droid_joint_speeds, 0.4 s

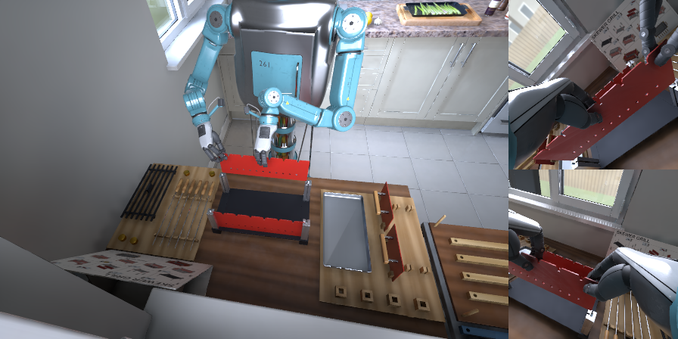R joints 20 28 -25 115 40 -65 36, 460 -98 258, -1 51 -86, 98 18 9, 0, tips 16 39 124, 22 52 126, 5 53 123. L joints 33 9 -55 114 -9 -105 61, 434 45 245, 9 1 -100, -98 -18 -9, 0, tips 15 -41 124, 22 -52 125, 3 -53 126. Torso joints 424. Base. Camera 996 273 921, -59 -28 -76, -34 94 -8

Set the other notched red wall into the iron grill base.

[-0.03, -0.01, -0.01, -0.03, -0.02, 0.05, -0.02, 1.00, 0.000, 0.000, 0.000, 0.000, 0.000, 0.000, 0.000, 0.000, 0.000, -0.04, 0.02, -0.01, -0.02, -0.02, 0.05, 0.02, 1.00, 0.000, 0.000, 0.000, 0.000, 0.000, 0.000, 0.000, 0.000, 0.000, 0.000, 0.000, 0.000, 0.000]
